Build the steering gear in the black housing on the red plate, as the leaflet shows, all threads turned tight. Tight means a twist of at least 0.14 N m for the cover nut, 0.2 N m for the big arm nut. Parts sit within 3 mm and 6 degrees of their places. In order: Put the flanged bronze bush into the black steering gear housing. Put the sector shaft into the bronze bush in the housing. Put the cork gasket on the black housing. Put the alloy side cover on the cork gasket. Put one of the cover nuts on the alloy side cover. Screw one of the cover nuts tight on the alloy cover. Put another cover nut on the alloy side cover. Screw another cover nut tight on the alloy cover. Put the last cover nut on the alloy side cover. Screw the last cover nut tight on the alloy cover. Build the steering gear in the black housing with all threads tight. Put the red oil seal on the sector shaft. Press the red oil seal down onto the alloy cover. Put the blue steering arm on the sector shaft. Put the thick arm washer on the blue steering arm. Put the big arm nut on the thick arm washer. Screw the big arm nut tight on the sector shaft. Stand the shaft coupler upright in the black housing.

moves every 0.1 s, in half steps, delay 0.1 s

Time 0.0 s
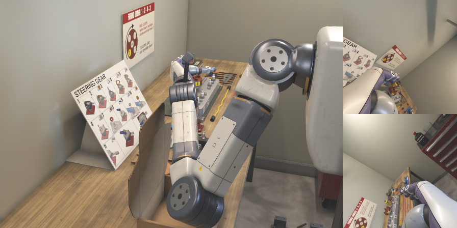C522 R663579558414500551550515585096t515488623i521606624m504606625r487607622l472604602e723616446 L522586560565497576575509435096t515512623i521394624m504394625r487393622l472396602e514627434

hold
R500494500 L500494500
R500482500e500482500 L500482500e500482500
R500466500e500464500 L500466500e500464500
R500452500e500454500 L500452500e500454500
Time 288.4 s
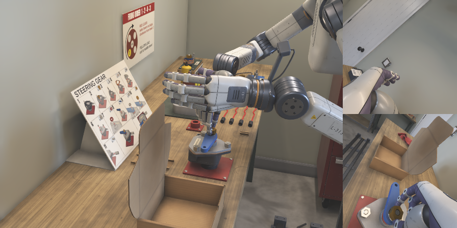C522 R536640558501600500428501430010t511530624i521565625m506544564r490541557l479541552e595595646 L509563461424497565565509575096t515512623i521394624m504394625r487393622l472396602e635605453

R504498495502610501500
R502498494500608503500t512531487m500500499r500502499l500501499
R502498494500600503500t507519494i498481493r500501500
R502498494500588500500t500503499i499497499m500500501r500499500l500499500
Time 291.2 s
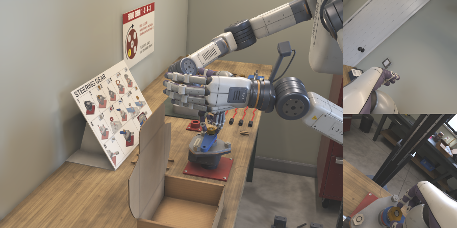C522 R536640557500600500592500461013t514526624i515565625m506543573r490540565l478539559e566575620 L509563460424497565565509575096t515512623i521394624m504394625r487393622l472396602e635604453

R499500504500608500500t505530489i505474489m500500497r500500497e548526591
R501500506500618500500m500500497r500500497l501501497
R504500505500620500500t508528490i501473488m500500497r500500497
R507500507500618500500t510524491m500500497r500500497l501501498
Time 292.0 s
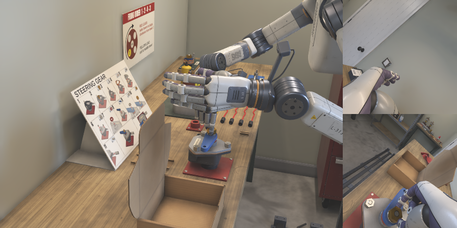C522 R536640557501600500462501408004t503533621i518562624m506544566r490540558l479540553e592593645 L508563461424497566565509575096t515512623i521394624m504394625r487393622l472396602e635604453

R506498502502588501500
R506498499500558500500t514523492i503474489m500501498r499501499l500501499
hold
hold
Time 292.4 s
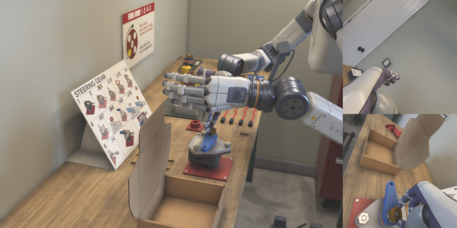C522 R536640558501600500427501432005t504533621i517562624m506544563r490541557l478541552e600601642 L508563460424497565565509575096t515512623i521394624m504394625r487393622l472396602e635604453

Rt513523492i504474488m500501499r500502499l500501499
hold
Rt507514496i502483494r500501500
R507498497500498500500t501503500i501497500m500499501r500499500l500499501
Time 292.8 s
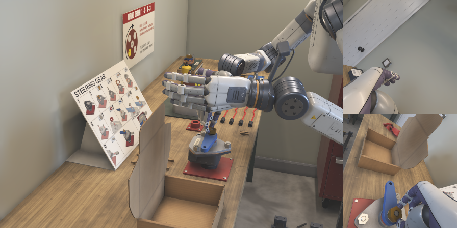C522 R536640558501600500427501432006t504533622i515562624m506545562r490543556l478542551e600601641 L508563461424497565565509575096t515512623i521394624m504394625r487393622l472396602e635605453

R507500497500486500500t500498500i501502500
R505500496500464500500t500497500i501503500r500499500
R504500498500440500500t503491501i501507500m500500502r500499502l501500501
R503500500500416500500t508489502i500508500m500499506l501499504e451452516
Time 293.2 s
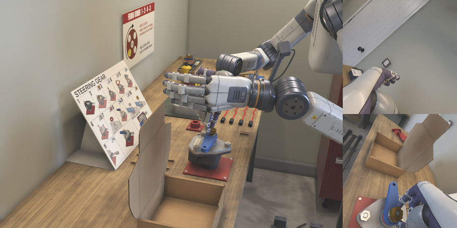C522 R537640557500600501445501417013t503529622i516568625m506544564r490541557l478541552e596596644 L509563461424497565565509575096t515512623i521394624m504394625r487393622l472396602e635605453

R499500502498400499500t511490502i499508500m500500506r500499506l501499503
R498498499498394499500t509496501i499503500m500500506r500499504l501498503
R498498499498392499500t504500501i499499500m500500505l501498503
R500498497498392499500m500500504r500500502
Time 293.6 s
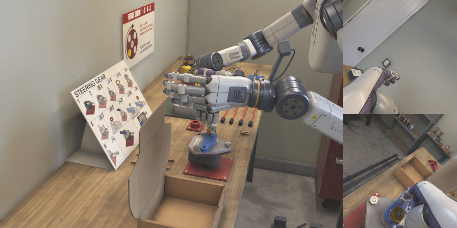C522 R537640557500600501514501401024t514520624i515574625m506544571r490540562l479539556e583587641 L509563461424497565565509575096t515512623i521394624m504394625r487393622l472396602e635604453

R498498499498392499500t501501500r500500502l500500502
R500500500500390500500r500500502
R500500500500396500500t501505500i500496500m500500501r500500503l500501502
R501500498500412500500t500504500
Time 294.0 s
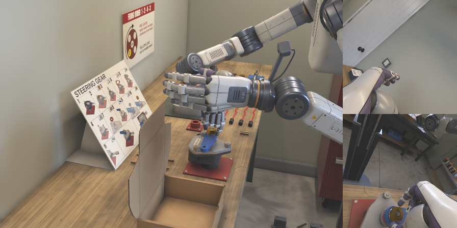C522 R536640557500600500578500437021t515522624i515572625m506544574r490540564l479539558e571581626 L509563461424497565565509576096t515512623i521394624m504394625r487393622l472396602e635604453

R501500498501434498500t500504500i500496500
R500500500501464498500t500504500i500496500
R499500502500500500500t500499500i500496500
R500500503500536500500i500495500
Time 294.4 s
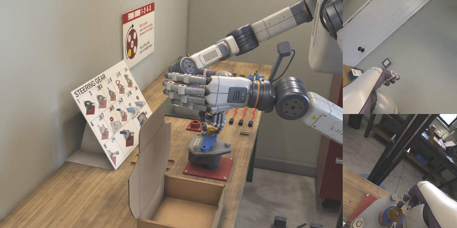C522 R536640557500600500592500461015t515525624i515567625m507543574r490540566l479539559e567579619 L509563460424497565565509575096t515512623i521394624m504394625r487393622l472396602e635604453

R502500501502566501500i500495500
R500500500502592501500t500501500i500499500e546526576
R500500500499608502500t500511498i501491497m500500499r500500499l500500499
R499500502499614502500t502523494i503480493m500500497r500500497l500500498
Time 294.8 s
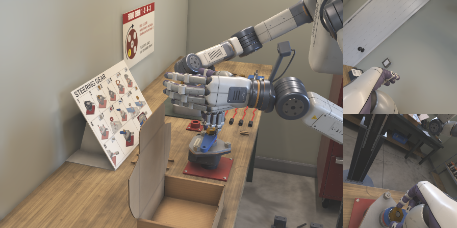C522 R537640557500600501555501416015t515524624i515565625m507544574r490540566l479539559e576584633 L509563460424497565565509575096t515512623i521394624m504394625r487393622l472396602e635604453

R499500502499614502500t504532489i505471487l501500497
R500500500499612502500t504530489m500500497r500500497
R501500498499608502500t504530489i506470487m500500497r500500497l501501497e575544532
R503500500499608502500m500500497r500500497e580560506
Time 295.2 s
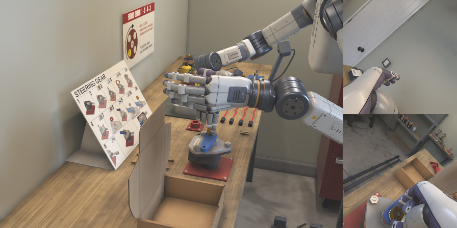C522 R536641557501600501480501402012t514527624i516564625m507544570r490540562l479539556e590591644 L509563461424497566565509575096t515512623i521394624m504394625r487393622l472396602e635604453

R503498500500610500500i505470487m500500497r500500497l500500498
R501498498500612500500m500500497r500500497l500500498
R500500500502614501500
R501500498502616501500m500500497r500501498l500501498
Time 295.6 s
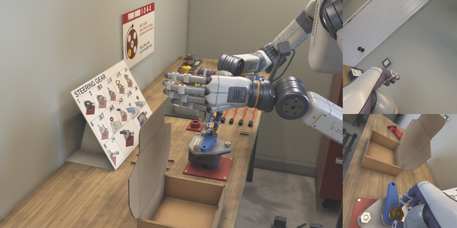C522 R536641557501600500417501445012t514527624i516564625m507544567r490540559l479540553e604605638 L509563461424497565565509575096t515512623i521394624m504394625r487393622l472396602e635604453

R501500498502614501500e538558399
R501498498502614501500
R501498498502612501500t503521494i502478492m500500499e511534382
R501498498503598500500t501506499i500493499m500500501
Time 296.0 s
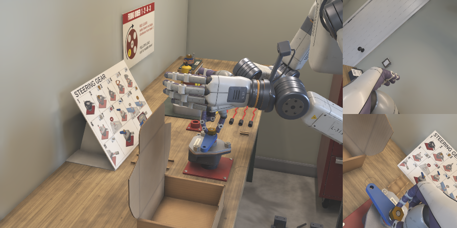C522 R536641557500600498402501520012t514527624i516564625m507544564r490541558l479541552e610615617 L509563461424497565565509575096t515512623i521394624m504394625r487393622l472396602e635604453

R501498498503572500500t500499500i501501500
R501498498503514500500t500497500i501503500
R503500500503458500500t500495500i501505500r500500501l500500501
R500500503503416500500t501494500i500506500m500500504r500500503l500499504e492482593
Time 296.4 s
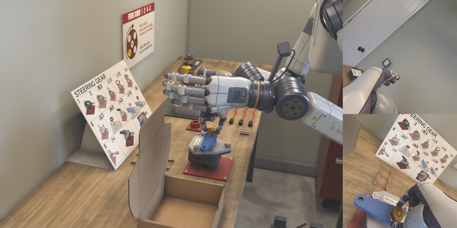C522 R536640557500600500407500536017t514524624i516568626m507544565r490541558l478541552e611616611 L509563460424497565565509575096t515512623i521394624m504394625r487393622l472396602e635604453

R500502503501398498500t501496500i499505500m500500506r500499504l500499503
R500500503500390500500t501499500i499502500m500500506
R501500498498388499500m499500505r500500502l500500502e468446613
R501500498498388499500r500500502
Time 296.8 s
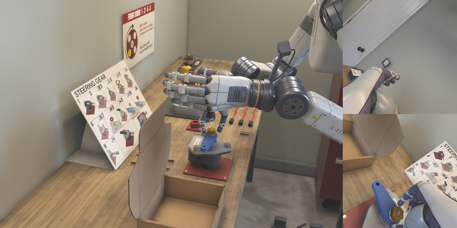C522 R537641557500600501407501464022t515521624i515573626m507544572r491540562l478540555e606608633 L509563461424497565565509575096t515512623i521394624m504394625r487393622l472396602e635604453

R500500500498388499500
R499500502498390499500m500500501r500500502l500500502
R496500502498390499500r500500502
R497500500498390499500
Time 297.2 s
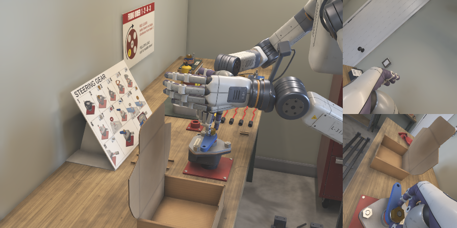C522 R537641557500600502458502409022t515521624i515573626m506543574r491540564l478540558e593593645 L509563461424497565565509575096t515512623i521394624m504394625r487393622l472396602e635604453

R498498499498388499500r499500502l501499502e432456478
R498498499498388499500
R500498497497388498500
R498498499498390499500
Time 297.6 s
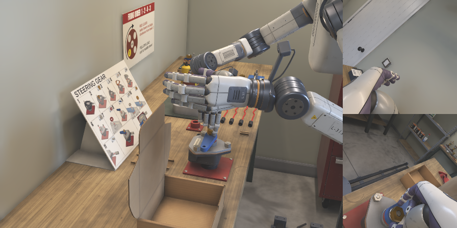C522 R537641557500600501534501406022t515521624i515573626m506543574r490540566l479539560e580586638 L509563461424497565565509576096t515512623i521394624m504394625r487393622l472396602e635604453

R498500499498394499500t500505500i500493499
R500500500501408498500
R501498498501426498500t500505500
R501498498500456500500t500501500i499500500
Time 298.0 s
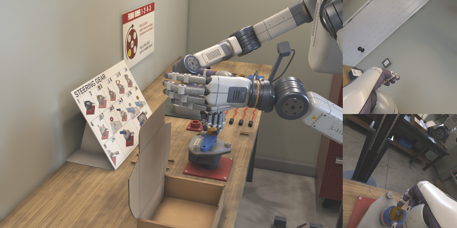C522 R537641557500600500584500446016t515524625i515568625m506543574r490540566l479539560e569580623 L509563460424497565565509576096t515512623i521394624m504394625r487393622l472396602e635604453

R500500500500490500500t501512497i501489497m500500499r500501499l500501498
R500502503500528500500t502521494i503480494m500500497r500500497l501500497
R500502503500560500500t501513497i502488497l501500497e526514549
R500500503500586500500t502513497i502487497m500500497r500500497l501500497
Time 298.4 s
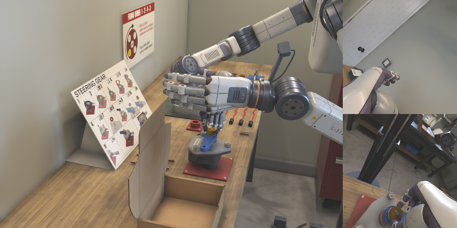C522 R536641557500600500577500436013t514527624i516565625m506543571r490540564l479539557e571581626 L509563460424497565565509575096t515512623i521394624m504394625r487393622l472396602e635604453

R502500501502602501500t503516495i502485495m500500497r500500497
R502500501500610500500t503519494i502481494m500500497l501500498
R502500501500612500500t504522493i502479492m500500497r500500497l500500498
R502500501499610502500t505525492i503476491m500500497l500500498
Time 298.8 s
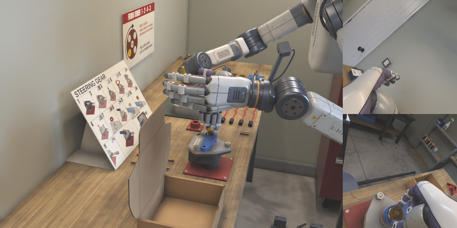C522 R536641557501600501514501401012t514527624i515565625m506543568r490540561l479539555e583587641 L509563461424497566565509575096t515512623i521394624m504394625r487393622l472396602e635604453

R503500500499608502500t505528490i505474489m500500497r500501497l500500498
R503500500499606502500m500500497l500501498
R504500498499606502500t505529489i505471488r500501498
R502500497499608502500t507529489m500501498r500501498
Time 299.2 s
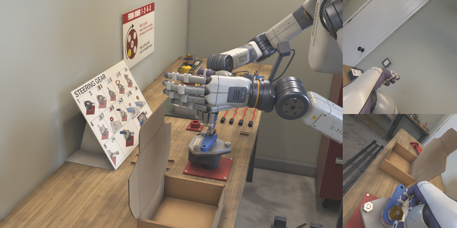C522 R536641558501600501444501417010t512529623i520565625m506543564r490541558l478540552e595594645 L509563461424497566565509575096t515512623i521394624m504394625r487393622l472396602e635604453

R502498497500610500500
R501498498500612500500t508529489i505472489m500501499r500501499l500501499
R500498497500612503500
R500498497500612503500
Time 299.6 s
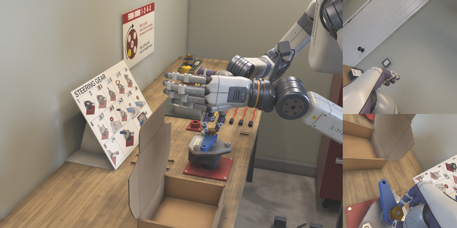C522 R536641558501600500402501479011t516528624i515565625m506545563r490542556l478541551e606608631 L509563461424497565565509575096t515512623i521394624m504394625r487393622l472396602e635604453

R502498497502612501500t503529489r499502499
R502498497502600501500e505528390
R501498496502580501500
R500498497502548501500
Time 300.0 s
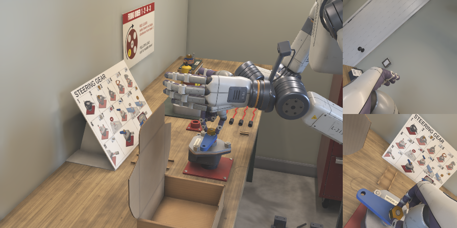C522 R537641558500600500411500546011t516529624i515565625m506545563r489543556l478541551e608615610 L509563460424497565565509575096t515512623i521394624m504394625r487393622l472396602e635604453

R501498498500520500500
R501498498500506500500
Rt503525491i505473489l500501500
Rt502517495i503481494m500501499l500501499
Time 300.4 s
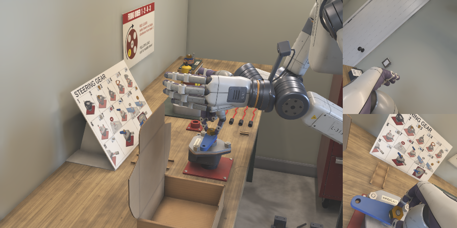C522 R537641558500600500416500554011t516529624i515565625m506545563r489543556l478542551e608615607 L509563461424497565565509575096t515512623i521394624m504394625r487393622l472396602e635604453

R500498497500498500500t501509498i502489497
R500498497500496500500t500501500i500499500m500499500l500499500
R500498497500484500500t500499500i500502500m500499501
R501500498500464500500t500497500i500504500
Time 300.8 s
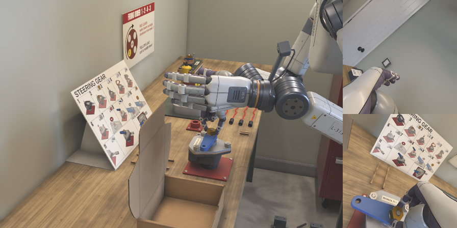C522 R536641557500600500413500550014t516527624i515567626m506544563r489543556l477541551e608615608 L509563461424497565565509575096t515512623i521394624m504394625r487393622l472396602e635604453

R500500500500442500500t500493500i500506500m500500503r500499502l501500501
R499500502500420500500m500500506r500498505l501498505e494480594
R499500502498406499500t499496500i500502500m500499507r500499504l501499504
R500500503498398499500m500499507r500498506l501498504
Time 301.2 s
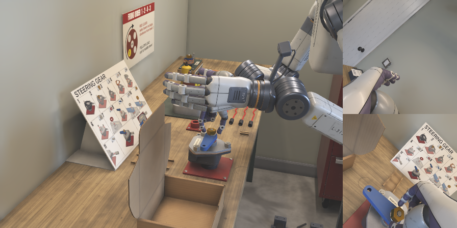C522 R536641557500600501400500501022t516521624i515573625m506544568r490542560l478540554e607611624 L509563460424497565565509575096t515512623i521394624m504394625r487393622l472396602e635604453

R500500500498396499500m500500505r500499505l501499504
R500500500498398499500m500500502l501499504e461436591
R499500502498398499500m500500502l500501503
R499498502497398500500r500500502l500500501
